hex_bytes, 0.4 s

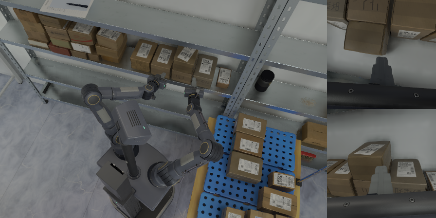R 218 1315 936, 6 7 100, 100 2 -6, 0. L 32 1333 986, 44 36 82, -89 7 44, 0. Base. Camera 2583, 2 87 49, 100 -2 0

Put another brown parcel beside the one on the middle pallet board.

66E8A7C197BC9387BCFF37628E9C3D83C7C6818FF5800800800
